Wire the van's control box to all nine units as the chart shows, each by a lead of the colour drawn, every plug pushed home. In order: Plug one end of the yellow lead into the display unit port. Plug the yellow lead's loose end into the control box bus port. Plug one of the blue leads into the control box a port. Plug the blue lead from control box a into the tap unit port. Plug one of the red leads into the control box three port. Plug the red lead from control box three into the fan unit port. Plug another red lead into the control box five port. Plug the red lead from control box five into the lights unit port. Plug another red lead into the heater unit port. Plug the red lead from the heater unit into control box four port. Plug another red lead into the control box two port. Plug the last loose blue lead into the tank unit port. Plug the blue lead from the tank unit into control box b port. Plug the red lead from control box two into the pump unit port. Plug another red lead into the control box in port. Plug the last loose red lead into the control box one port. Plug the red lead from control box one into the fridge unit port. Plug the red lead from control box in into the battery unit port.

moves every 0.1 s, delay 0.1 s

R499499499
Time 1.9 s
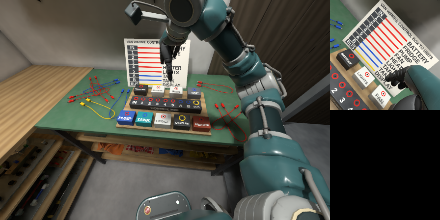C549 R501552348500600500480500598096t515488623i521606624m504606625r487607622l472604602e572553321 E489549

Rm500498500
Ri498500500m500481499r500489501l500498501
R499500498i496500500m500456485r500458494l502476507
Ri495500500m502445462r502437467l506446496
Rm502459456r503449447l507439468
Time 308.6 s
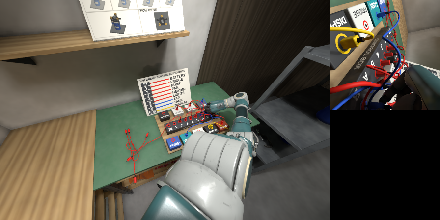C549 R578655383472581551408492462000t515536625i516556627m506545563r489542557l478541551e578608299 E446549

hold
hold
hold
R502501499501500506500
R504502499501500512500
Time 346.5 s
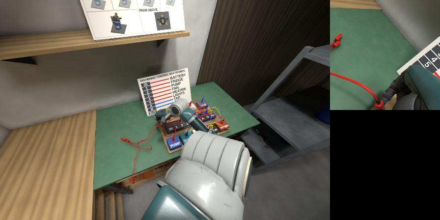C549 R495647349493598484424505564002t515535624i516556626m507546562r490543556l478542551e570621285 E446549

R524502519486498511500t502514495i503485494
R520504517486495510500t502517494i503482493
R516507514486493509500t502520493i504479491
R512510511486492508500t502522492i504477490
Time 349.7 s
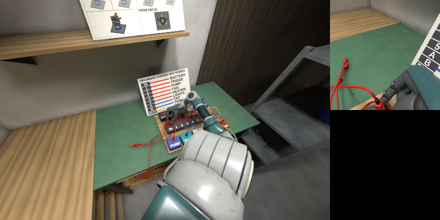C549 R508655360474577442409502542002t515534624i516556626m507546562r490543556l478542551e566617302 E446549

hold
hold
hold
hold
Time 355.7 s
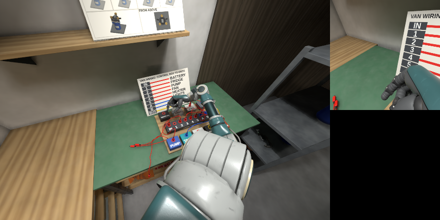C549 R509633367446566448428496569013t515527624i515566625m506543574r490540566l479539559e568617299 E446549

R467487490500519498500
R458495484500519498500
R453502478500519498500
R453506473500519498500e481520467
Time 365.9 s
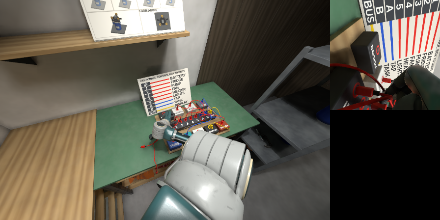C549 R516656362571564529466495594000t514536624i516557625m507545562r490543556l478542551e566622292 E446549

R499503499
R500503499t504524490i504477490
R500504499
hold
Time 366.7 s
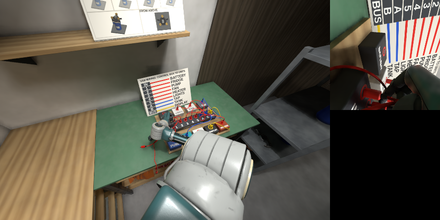C549 R515658362573562528465498594000t513537624i517557625m506545562r490543556l478542551e564623293 E446549

R503500496505500505500
R505500495510500510500
R504501495508499507500
R502502497
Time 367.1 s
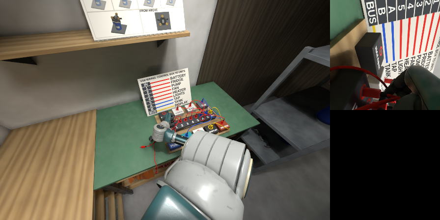C549 R516658361568565533466489593000t513537624i517557625m506545562r490543556l478542551e567622290 E446549

R500503499
R500504499
R501505498
R501505498
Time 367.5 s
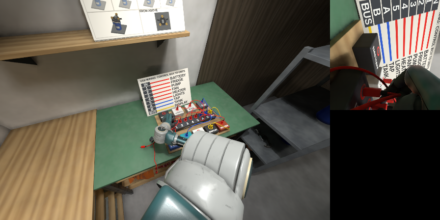C549 R516659361567565535465485593000t513537623i517557625m506545562r490543556l478542551e568622289 E446549

R501506498
R502506498
R502506498
R502507498499501500500
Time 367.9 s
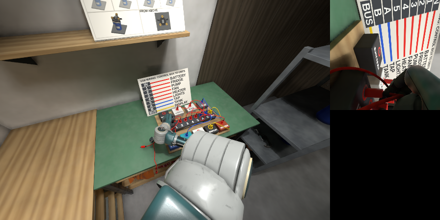C549 R516659362567565536465485593000t511537623i517557625m506545562r490543556l478542551e568622289 E446549

R502508498
R502508497
R502507497499500500500
R502507498
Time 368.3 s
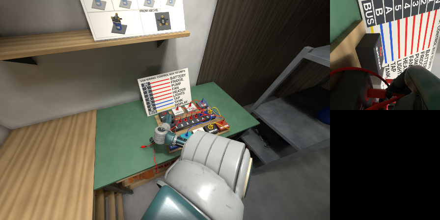C549 R516661361567566535466485593000t511538623i517558625m507545562r490543556l478542551e568623288 E446549

hold
hold
hold
R502503498
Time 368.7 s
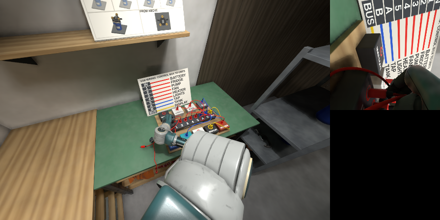C549 R516661362567566536466485593000t510538623i517558625m506545562r490543556l478542551e568623289 E446549

R502500498t506515495i502483493m500500502r500499502l500499501
R502500498t505501499i500497498m500499507r500498506l500499503
R500499497t504491501i499508500m500500507r500499506l501497506
R495493495t504489501i499509500m500499509r500498508l501498507e499500504
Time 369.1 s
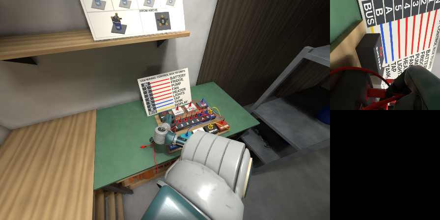C549 R516660361567566535466485593000t512537623i516558625m507544565r490542558l478541552e568623288 E446549

R489484492t503489501i499509500
R486468491499500504500t500495500i499504500
R485454491497500508500t500499500i500501500
R489449493496500512500t499501500i500499500e497499509
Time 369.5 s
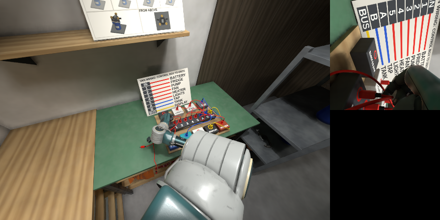C549 R512653358565568534466486593015t516526624i515568625m507543574r490540566l479539559e566623289 E446549

R492449494494500515500e497499509
R493451493493500517500e492501508
R489455490493501517500
R480470483493502517500
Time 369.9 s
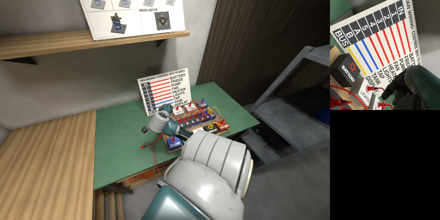C549 R507632356548583528469486594014t515527624i515567625m507543574r490540566l479539559e564623293 E446549

R472487476493504516500
R468502473493505516500
R468511473493505516500
R469515473493505516500e478514476
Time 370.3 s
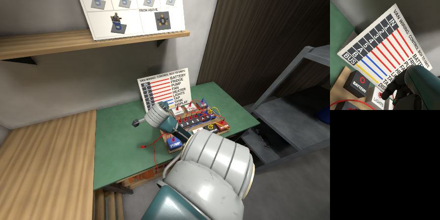C549 R495625346527595517477489597014t515527624i515567625m507543574r490540566l479539559e551630292 E446549

R469517473493505516500e482512471
R469518473494505517500e485511466
R470520474494505517500e493508463
R475526477495505518500e513500472
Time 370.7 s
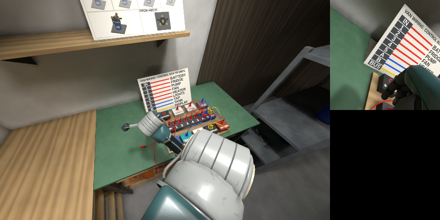C549 R481632335503600506486495599014t515527624i515567625m507543574r490540566l479539559e542636279 E446549

R480533480496505518500e532493481
R487540485497505518500e537490475
R492545490497504518500e538486473
R496549493498504516500e536484479
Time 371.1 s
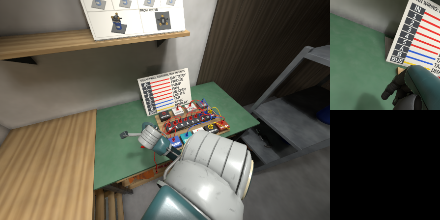C549 R471646326477597500495499600014t515527624i515567625m507543574r490540566l479539559e551634268 E446549

R499550496499503513500e526487481
R500540498500502508500e513493485
R500525499
R500512499
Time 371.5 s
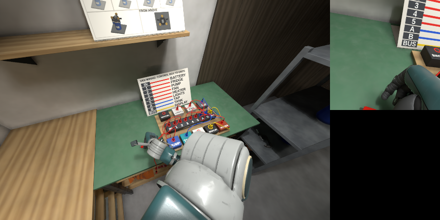C549 R468666324460591499500501600014t515527624i515567625m507543574r490540566l479539559e561629260 E446549

hold
hold
hold
R497508501495501500500
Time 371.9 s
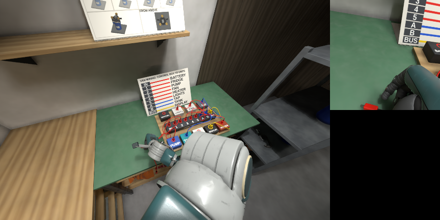C549 R469669324459591499500501600014t515527624i515567625m507543574r490540566l479539559e561629259 E446549

R494516502491502500500
R492517502494501500500
R494513499498500500500
R496506498
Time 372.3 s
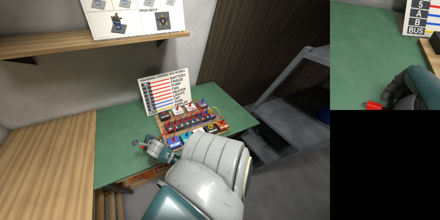C549 R466675325459591492501510600014t515527624i515567625m507543574r490540566l479539559e558631261 E446549

hold
R500500499
hold
hold
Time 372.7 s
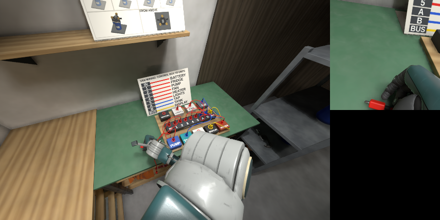C549 R466676325459591492501510600014t515527624i515567625m507543574r490540566l479539559e557631261 E446549

Rt500503500i500498500
Rt500504500i500496500
Rt500504500
Rt500504500i500496500
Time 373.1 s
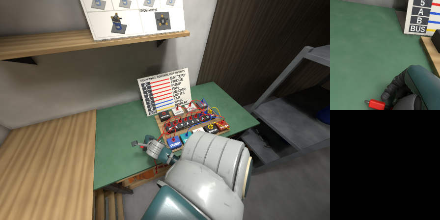C549 R466676325459591492501510600010t515530624i515565625m507543574r490540566l479539559e557631261 E446549

Rt500503500i500496500
Rt500503500i500496500
Rt500501500i500501500
Rt501509497i502491497m500500499r500500499
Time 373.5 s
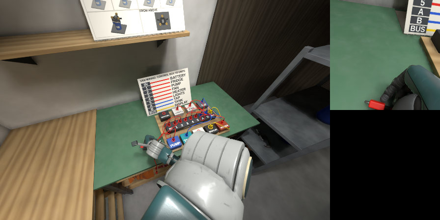C549 R466676325459591492501510600005t515532624i515562626m507543574r490540566l479539559e557631261 E446549

R499494499t502519493i503481493m500500497r500500497l500501498
R500488499t503526489i505474488l501500497
R500481500i504477489m500500497r500500497l501501497
R500479499m500500497r500500497l501501498
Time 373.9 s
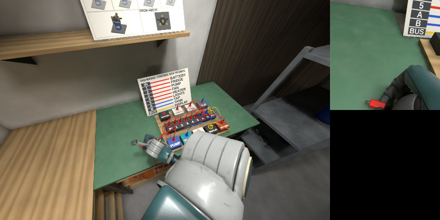C549 R466672324459591492501510600000t516537623i516558624m507543571r490540563l479539557e558631261 E446549

R499485499t502519493i504480492m500500497l501500498
Rt500511497i501488496m500500497r500500497l500500498
Rt500507498i498491497m500500497l500500498
Rt502507498i495490496m500500497r500501497l500500498
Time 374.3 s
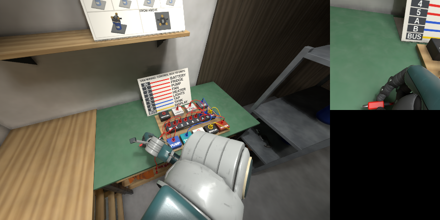C549 R466667325459591492501510600000t515537623i521558625m507543567r490540560l479540554e557631262 E446549

Ri499490496m500500497l500501498
Rr500501498
Rt502510497m500501498l500501499
hold
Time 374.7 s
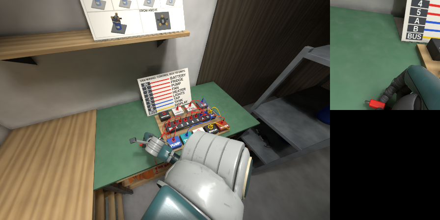C549 R466667325459591492501510600000t516536624i516558625m507544564r490541557l479541552e557631262 E446549

Ri501490497m500501499r499501499l500501499
hold
R499499499500500501500
R497499498502499504500t500509497r500502499e506497499
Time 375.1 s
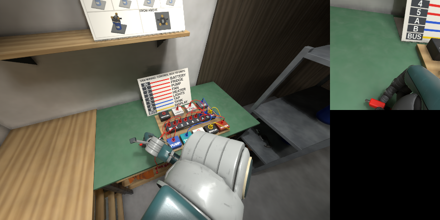C549 R466667325459591492501510600000t517536623i516559625m507545563r490542556l478542551e557631262 E446549

R495500497505499508500e513494499
R493500496506499510500e513493496
R491500495506498510500
R485501493504495512500
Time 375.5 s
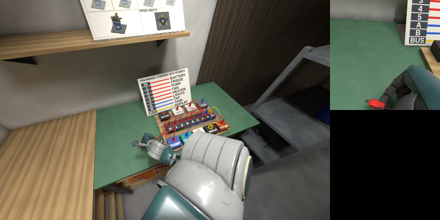C549 R463667324448586497499503600000t517536623i516559625m507545563r490543556l478542551e561630261 E446549

R477501491501492513500
R472501490499489511500t500508498
R470499489499486508500
R473498489499487505500t500510497i502488496
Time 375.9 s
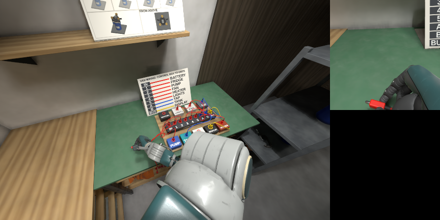C549 R453667320436576490485500599001t516536624i516559625m507545563r490543556l478542551e562629263 E446549

R477497490500491502500t500510497i502490497
R483495492500495499500
R489495493500497498500e495502512
R495497496501498499500i501489496
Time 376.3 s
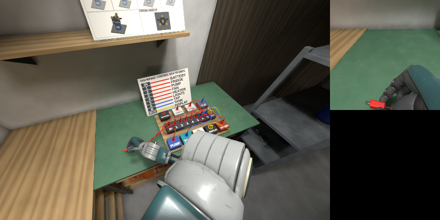C549 R444665316436575482473501596000t516537624i516559625m507545563r490543556l478542551e559630271 E446549

R498499499
hold
hold
hold
hold
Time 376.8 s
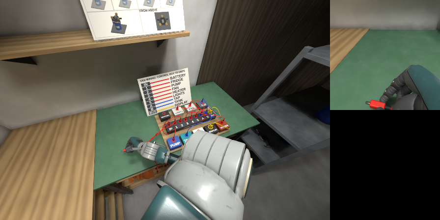C549 R443665315437575482472500596000t515537624i516559625m507545563r490543556l478542551e559631273 E446549

R507487502497500498500
R516474504494499495500t501511497i502488496
R520469506493495491500t501512496i502486495
R521470506493491487500t501515495i503484494
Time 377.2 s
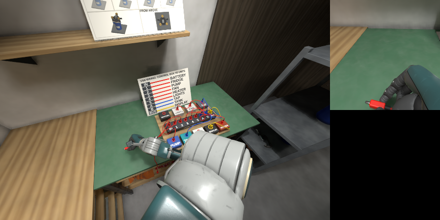C549 R448658317441577476471507595000t515537624i516559625m507545563r490543556l478542551e562628278 E446549

R519474506494488485500t502518493i504481492
R518478505495486486500t502520492i504479491
R517481505495485487500t502522490i503476489
R518483505495485487500t503525489i502473487
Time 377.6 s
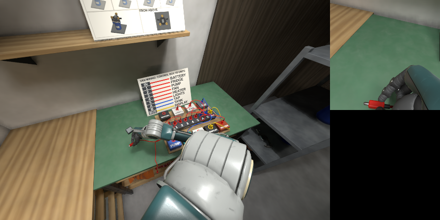C549 R457648319463584461457522588000t515538623i520558625m507545563r490543556l478542551e566619299 E446549

R519484505496485488500t504524489
R519485506496484489500
R520486506495483491500t506524489
R521487506494483492500
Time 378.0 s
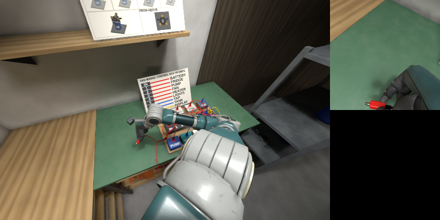C549 R466642321488586450443535574000t514538623i516559625m507545563r490543556l478542551e568606316 E446549

R522488505494482494500
R523489506495481496500t504521491i505476489
R524490505495481498500t503519492i504478490
R524491505495481499500t501511496i502486495m500501499
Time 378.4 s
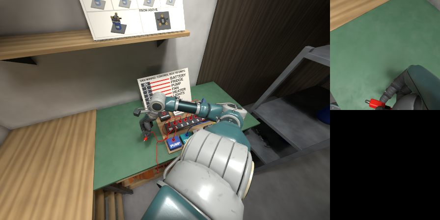C549 R477636324509581443428545553000t517538623i516559625m507545563r490543556l478542551e571594323 E446549

R525492505496481501500t501509497i502488496
R526493505497481502500
R527494505499481504500
R527494505500482505500t501512496i502486495
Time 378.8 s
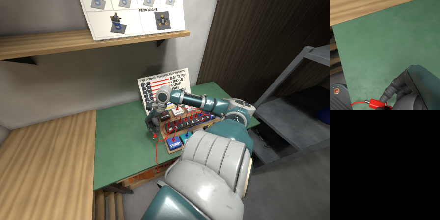C549 R489633326524579443416546528000t516537624i516559625m507546562r490543556l478542551e575588323 E446549

R528495505501482506500m500499501
R528496505503482508500t501515495i502484494
R528497504505483509500t501518493i503481492
R528497504507485509500t502520492i504479491
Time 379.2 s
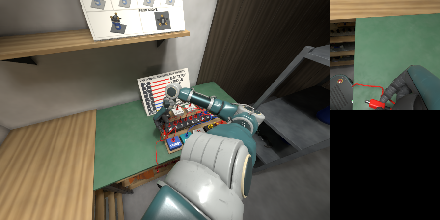C549 R501631330528584453406535506000t516537624i516559625m507545563r490543556l478542551e581590316 E446549

R527497504509486509500t503522490i505476489
R526498504510487510500t503525489i505474488
R526499503511488510500
R527500503513489510500
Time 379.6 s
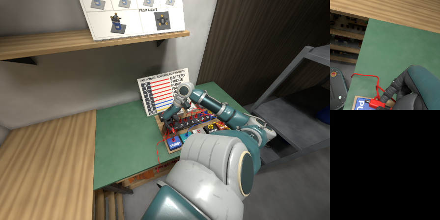C549 R513631333522593471403520490000t516538623i516558625m507545563r490543556l478542551e586595304 E446549

R526501504514490510500
R526501504514491510500
R526502503514493510500t502521491i504477490
R526503503515494509500t502518493i503480492
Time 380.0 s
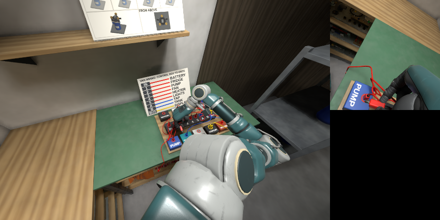C549 R524631336510599494402508480000t516538623i516558625m507545563r490543556l478542551e590600288 E446549

R526504504516495509500t502511497i502487496m500501499
R526504504516497509500t502511496
R526505504517498509500t502510497i502488496
R526507504517500508500
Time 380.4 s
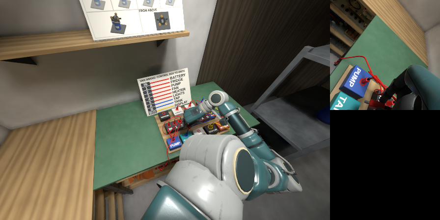C549 R535633339495598518403499475000t516537624i516559626m507546562r490543556l478542551e590605270 E446549

R525509504517501508500m500500501
R524510505518502507500
R523512504518503506500
R522515504518504506500
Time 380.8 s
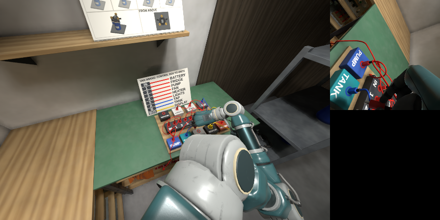C549 R546637342484589543403495476001t516536624i516558625m507546563r490543556l478542551e585610254 E446549

R520518504518505505500
R517521503518506504500t502513496i502487495
R514525502518507503500t502511496i502488496
R510528501517508502500
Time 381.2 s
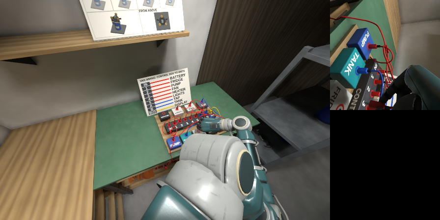C549 R555645344483572567402493483000t515537624i516558625m507546563r490543556l478542551e574617242 E446549

R504525501513507500500e478509486
R500519500509505499500e491501489
R500510499505503500500e498498494
Re500499499
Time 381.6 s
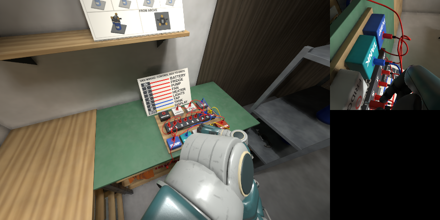C549 R558654345489559580401494490000t515537624i516559625m507546563r490543556l478542551e564621235 E446549

hold
hold
hold
hold
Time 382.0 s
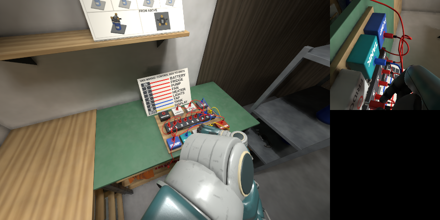C549 R558654345489559580401494491000t515537624i516559625m507546563r490543556l478542551e564621234 E446549

R498499500
hold
R498500500
hold
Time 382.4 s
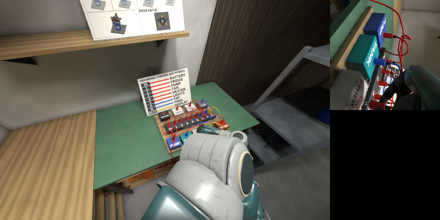C549 R558654345489559580401494491000t515537624i516559625m507546563r490543556l478542551e564621234 E446549

hold
hold
hold
hold
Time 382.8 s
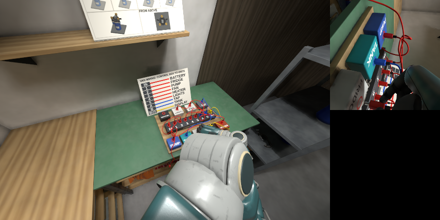C549 R558654345489559580401494491000t515537624i516559625m507546563r490543556l478542551e564621234 E446549

hold
hold
hold
hold
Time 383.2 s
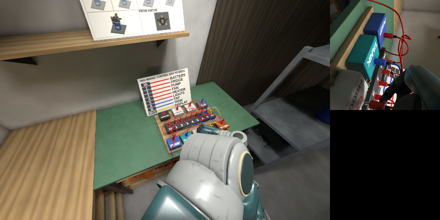C549 R558654345489559580401494491000t515537624i516559625m507546563r490543556l478542551e564621234 E446549

hold
hold
hold
hold
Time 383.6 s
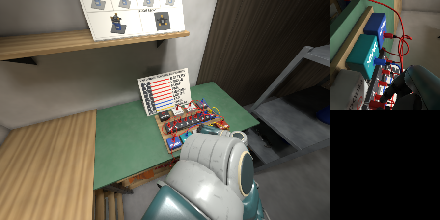C549 R558654345489559580401494491000t515537624i516559625m507546563r490543556l478542551e564621234 E446549

hold
hold
hold
hold
